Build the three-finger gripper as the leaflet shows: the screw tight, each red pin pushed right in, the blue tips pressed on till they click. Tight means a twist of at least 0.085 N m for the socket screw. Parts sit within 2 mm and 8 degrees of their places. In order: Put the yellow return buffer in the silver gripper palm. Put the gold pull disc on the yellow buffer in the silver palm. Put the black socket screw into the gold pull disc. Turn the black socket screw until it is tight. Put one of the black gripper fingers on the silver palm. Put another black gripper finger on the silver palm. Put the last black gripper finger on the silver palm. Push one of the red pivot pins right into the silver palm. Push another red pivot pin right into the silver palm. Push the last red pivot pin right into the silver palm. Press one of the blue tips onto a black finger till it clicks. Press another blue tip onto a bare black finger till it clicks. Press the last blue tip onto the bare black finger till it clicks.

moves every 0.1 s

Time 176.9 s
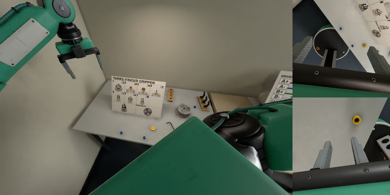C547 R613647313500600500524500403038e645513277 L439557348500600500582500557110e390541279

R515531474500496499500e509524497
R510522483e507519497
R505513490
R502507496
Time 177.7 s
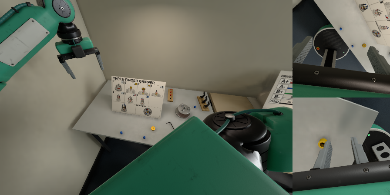C547 R619660303500600500529500404038e648521276 L438557348500600500582500558110e390541279

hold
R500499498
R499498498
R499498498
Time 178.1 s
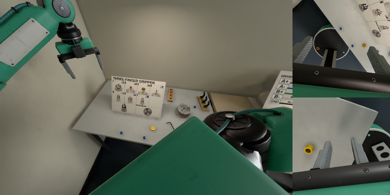C547 R619660303500600500529500404038e648521276 L438557348500600500582500557110e390541279

hold
hold
R497495503
R493490509
R485491523e500502515
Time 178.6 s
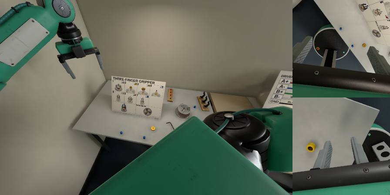C547 R617658305500600500529500404038e648520277 L438557348500600500582500557110e390541279

R478497535e503511525
R476503538e503520531
R479508534e503523530
R485509522
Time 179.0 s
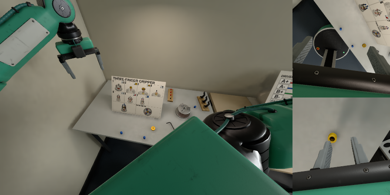C547 R609659319500600500529500404038e649527287 L439557348500600500582500558110e390541279

R492509511
R497506502
R499502500
hold
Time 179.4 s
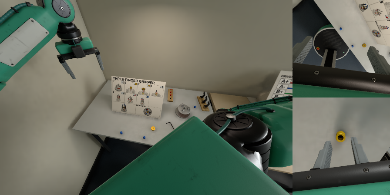C547 R606662322500600500529500404038e649530292 L439557347500600500582500557110e390541279

hold
R500506500
R499512500
R499516499
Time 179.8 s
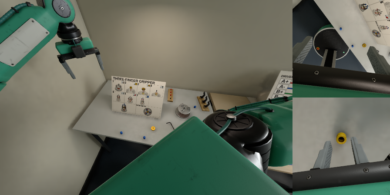C547 R606665323500600500529500404038e649532294 L439557348500600500582500557110e390541279

R500516499e500514511
R500511499
R499505499
hold
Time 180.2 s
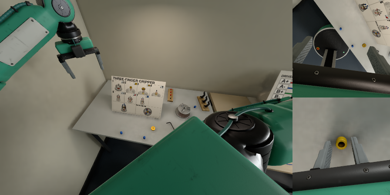C547 R606670323500600500529500404038e649536297 L439557348500600500582500557110e390541279

R500500499
hold
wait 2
R500499499500500501462
hold
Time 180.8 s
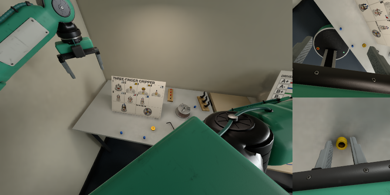C547 R606670323500600500529500404024e649536297 L439557348500600500582500557110e390541279

hold
R499499498
R499497498
R500495498
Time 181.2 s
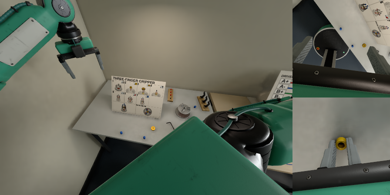C547 R606669323499600500529500404021e649536297 L439557348500600500582500557110e390541279

R497488505500500499500
R491480517501500498500
R484474531502500496500e499502504
R479473542502500493500e499509513
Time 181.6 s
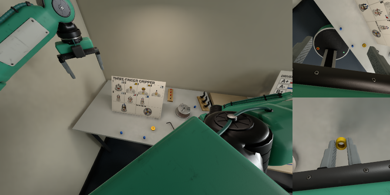C547 R603663330502600501529500404021e648534297 L439557348500600500582500557110e390541279

R476474549502500492500e496516524
R475475551503499491500e493520531
R474476552503499491500
R474477551503500492500
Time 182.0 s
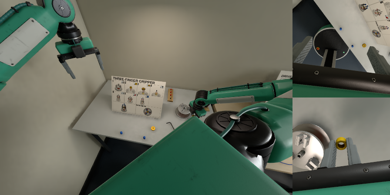C547 R591651354516599504530499405021e646541308 L439557348500600500582500557110e390541279

R475479549503500493500
R478483544503500494500
R482490535502500496500
R488497522501500498500
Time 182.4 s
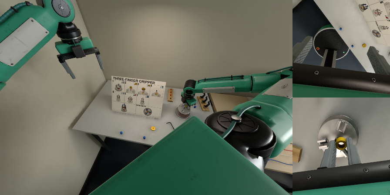C547 R583646371523597507530500405021e640548322 L439557347500600500582500557110e390541279

R494501511
R498502503
hold
hold
hold
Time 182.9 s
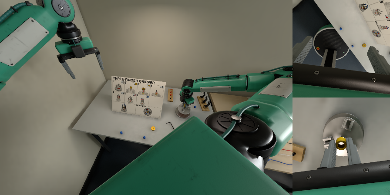C547 R582647373523597507530500405021e638550325 L439557347500600500582500557110e390541279

R500502498
R500505497500499499500
R500506497
R500505498
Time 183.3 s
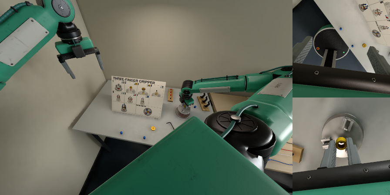C547 R582649372524597507531500405021e638550325 L439557347500600500582500558110e390541279

R500503498
R500502498
R500501499
R501501500
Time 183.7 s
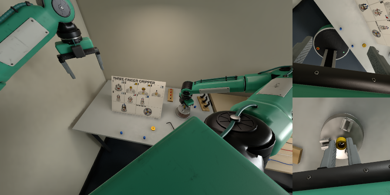C547 R582651372524597508531500405021e638551326 L439557347500600500582500557110e390541279

R502500500
R502501499
R502501499
R502502499
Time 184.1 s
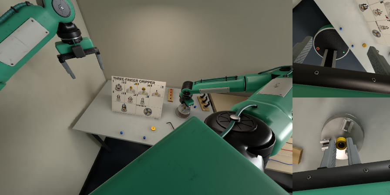C547 R582651373524597508531500405021e638551326 L439557347500600500582500557110e390541279

R502502499499500502500
R501503499498500505500
hold
hold
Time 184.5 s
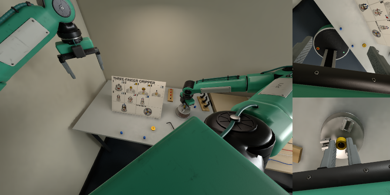C547 R582651373519598506531500405021e639550325 L439557348500600500582500557110e390541279

hold
R501498499
R501495498
R500494498
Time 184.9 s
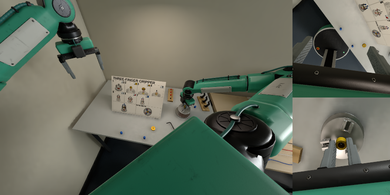C547 R583650372519598506531499405021e639550324 L439557347500600500582500557110e390541279

hold
hold
R500499499
hold
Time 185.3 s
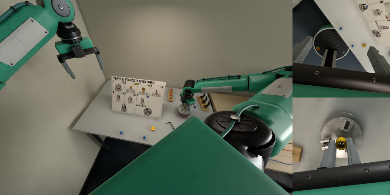C547 R583649372519598506531500405021e639549324 L439557347500600500582500558110e390541279

hold
R498500498501500497500
R496501498502500495500
R496502499501500496500
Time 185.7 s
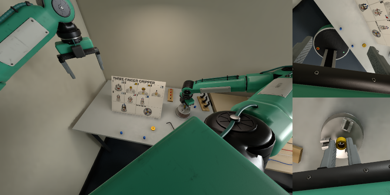C547 R582650372523597507531500405021e638550326 L439557347500600500582500557110e390541279

R499502499
R501501499
R502501499
R502500499
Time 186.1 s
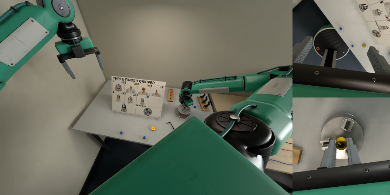C547 R582651372524597507531499405021e637551326 L439557347500600500582500558110e390541279

R502500499
R502500500
R502501500
R502501500500501502500
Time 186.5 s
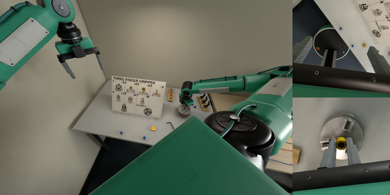C547 R582652372524597507531499405021e638551327 L439557347500600500582500557110e390541279

R501501500499501504500
R501500500499500504500
hold
hold
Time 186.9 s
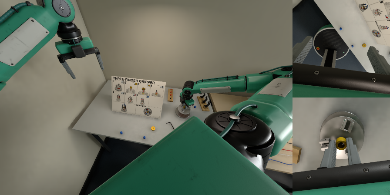C547 R582652372519598505531499405021e638550325 L439557347500600500582500557110e390541279

R501500499499500505500
R501501499497500511500
R501502499496500513500
R501504499497500510500
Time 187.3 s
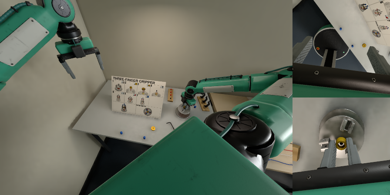C547 R582653372507600501531499405021e640548322 L439557347500600500582500557110e390541279

R501505499
R500506499500500501500
R500505499
R500503499
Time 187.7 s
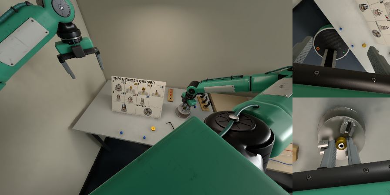C547 R583655372502600500531499405021e640548322 L439557347500600500582500557110e390541279

R501501499
hold
hold
hold
R501500499500500500514
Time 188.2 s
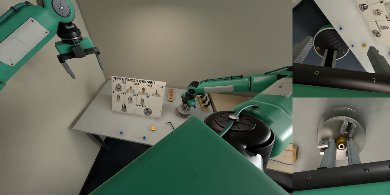C547 R583656373502600500531499405021e640548322 L439557347500600500582500557110e390541279

R501500499500500500505
R500499499
hold
R499497499
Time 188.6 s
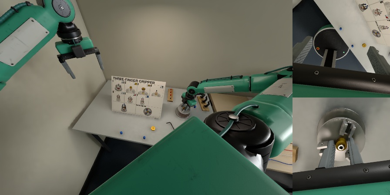C547 R583656373502600500531499405026e640548322 L439557347500600500582500557110e390541279

R500488498e504503495
R498479497e505500491
R484479490501499500500
R470488481500497500500
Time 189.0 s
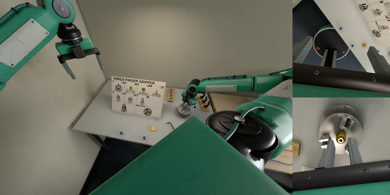C547 R580651371502600500531500405026e641549320 L439557347500600500582500557110e389541279

R455496474500494500500
R447502471500492500500
R443506468500491500500
R443508467500491501500
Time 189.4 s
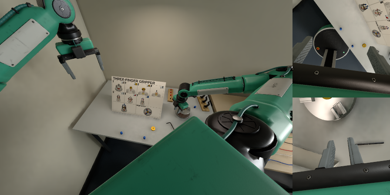C547 R560651360502600500541499409026e635553329 L439557347500600500582500558110e390541279

R444508466500490501500
R444508467500490501500
R444509467500490501500
R444510468500491501500
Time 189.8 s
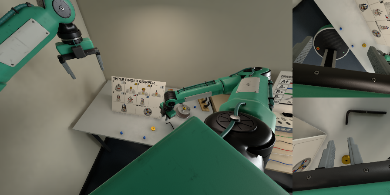C547 R537655346501600500553500415026e621563344 L439557347500600500582500557110e390541279

R450511471500493501500e453527534
R457511475500495501500
R471511483
R484510489
